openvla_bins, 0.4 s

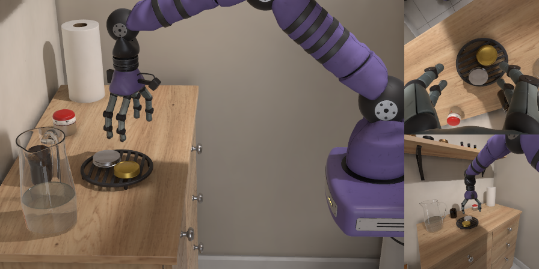R -176 -24 1640, 1 89 46, -46 41 -79, 103, tips 18 -59 146, 18 59 146, -18 60 147, -18 -59 146. Camera 1693, -1 -89 -45

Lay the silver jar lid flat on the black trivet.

144 121 121 128 128 128 208 128 128 128 128 128 128 128 128 128 128 128 128
